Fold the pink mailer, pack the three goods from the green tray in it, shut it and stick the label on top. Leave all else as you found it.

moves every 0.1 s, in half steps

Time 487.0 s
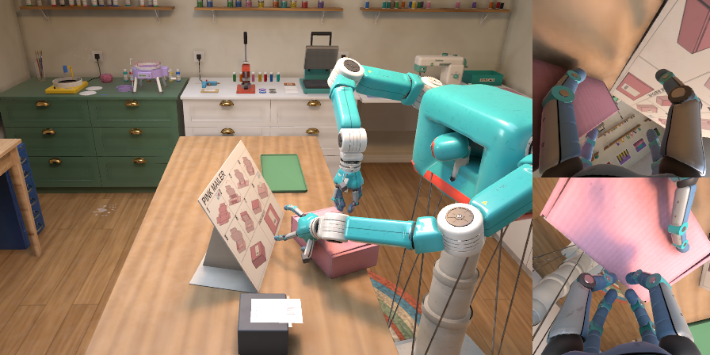C526 R559662539500600500459500591021t500482623i518500623m500517623r483500623e563579605 L522675526458549576419516444114t500566623i567500623m500438624r434500623e609632459

R500530500 Lm500505501
R500528500 Li499500500m500504501
R500528500 Lm500503501
R500524500 L500504500
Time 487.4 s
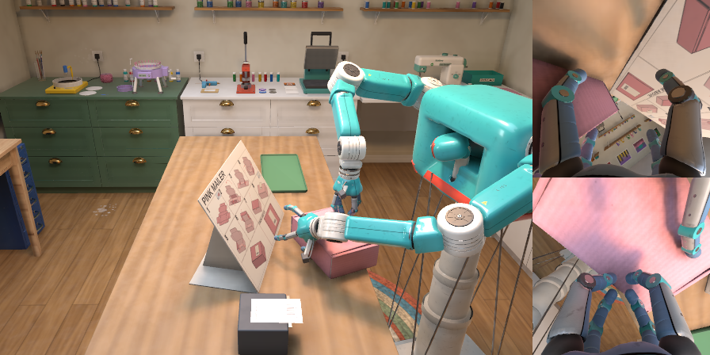C526 R559669539499600500459500591021t500482623i518500623m500517623r483500623e563582603 L522675526457549576419516444115t500566623i566500623m500438624r434500623e609632459

R502518501 Lm500502500
R502514501 Lm500501500
R502514501
R502514501 Lm500499500
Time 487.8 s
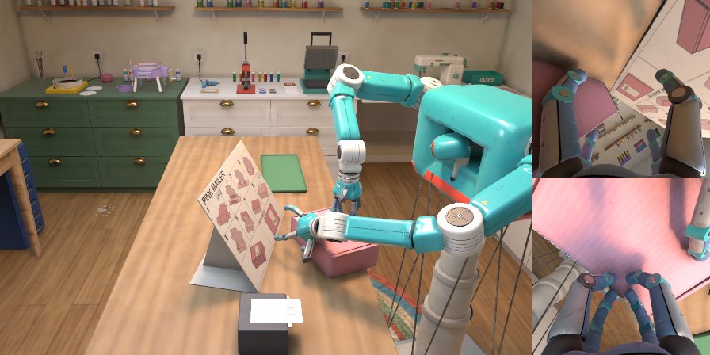C526 R559671539499600500459500591021t500482623i518500623m500517623r483500623e563584603 L522675526457550576419515444115t500566623i566500623m500438624r434500623e609632459

R502514501
Lm500499500
R502506501 L501502498m500499500
Rm500501500 Lm500498500
Lm500498499
Lm500498499
R502506501r498500500 Lm500498499
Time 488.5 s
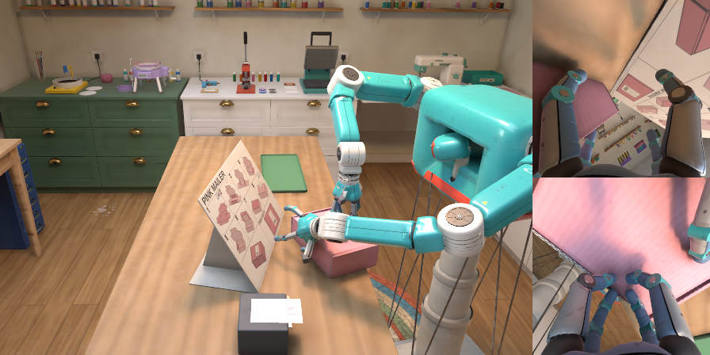C526 R559672539499600500459500591021t500483623i517500623m500517623r484500623e563585603 L522675526457550575419515444118t500566623i566500623m500435623r434500623e609632458

Rt500501500
Ri500500501r498500501
hold
R502506501
R502508501
R502510501t500499500r498500501
R504512501
hold
R503512502
Ri502500500r497500502
hold
Rr496500502
R502512501i501500501
Ri501500501r495500503
